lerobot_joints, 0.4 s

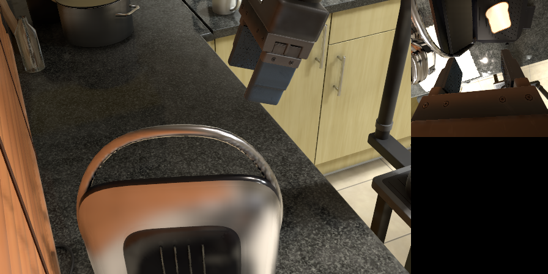R joints -18 10 62 -10 90 26, 434 57 420, 33 -7 -94, -18 -98 1, 65. Camera 662 515 728, -27 -74 -61, -93 37 -4
{"j1.pos": -17.9, "j2.pos": 9.9, "j3.pos": 62.4, "j4.pos": -9.8, "j5.pos": 90.3, "j6.pos": 26.4, "grip.pos": 69}

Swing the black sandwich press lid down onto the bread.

{"j1.pos": -25.5, "j2.pos": 19.4, "j3.pos": 50.2, "j4.pos": -19.8, "j5.pos": 85.1, "j6.pos": 38.7, "grip.pos": 64}
